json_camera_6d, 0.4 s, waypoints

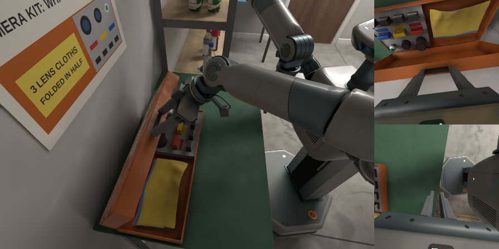R 327 -58 770, 2 65 76, 99 12 -12, 19. L -87 -10 605, -65 40 65, -17 76 -63, 80. Base. Camera 1503, -2 -65 -76
{"right": {"position": [0.327, -0.058, 0.770], "rotation": [0.169, -0.754, 0.634, 0.985, 0.117, -0.124], "gripper": 0.019}, "left": {"position": [-0.087, -0.010, 0.605], "rotation": [0.740, 0.521, 0.424, -0.169, 0.755, -0.633], "gripper": 0.080}, "base": [0.000, 0.000, 0.000]}

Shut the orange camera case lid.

{"right": {"position": [0.327, -0.058, 0.770], "rotation": [0.169, -0.754, 0.634, 0.985, 0.117, -0.123], "gripper": 0.019}, "left": {"position": [-0.060, 0.001, 0.613], "rotation": [0.723, 0.530, 0.444, -0.162, 0.754, -0.637], "gripper": 0.074}, "base": [0.000, 0.000, 0.000]}
